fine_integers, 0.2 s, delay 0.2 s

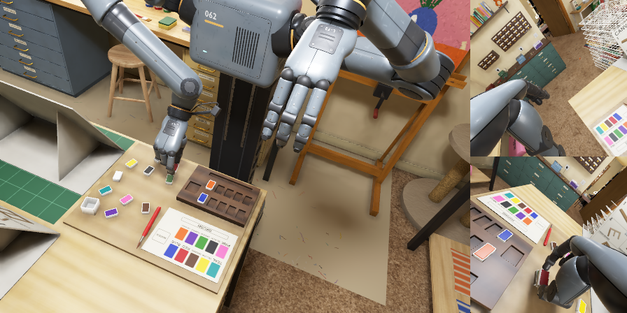R 414 -4 64, 0 0 -100, 100 6 0, 13, tips 16 26 123, 25 68 124, 6 44 66, -13 41 59. L 538 279 454, 0 0 -100, -100 0 0, 96, tips 17 13 122, 29 -106 123, 6 -107 125, -18 -107 121. Camera 949 338 742, -68 -21 -70, -42 90 14
41356,-430,6369,-21538,-22836,50,1305,1632,2633,12328,2541,6766,12430,560,4408,6559,-1338,4142,5881,53845,27918,45386,22221,-22197,-24,9600,1691,1270,12194,2906,-10599,12348,560,-10691,12459,-1799,-10702,12099

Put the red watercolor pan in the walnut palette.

43724,9603,6726,-23033,-21281,-36,0,1741,3128,12209,2544,6281,12314,560,4408,6544,-1324,4097,5899,53829,27907,45386,22208,-22198,0,9600,1691,1270,12194,2906,-10599,12348,560,-10691,12459,-1799,-10702,12099
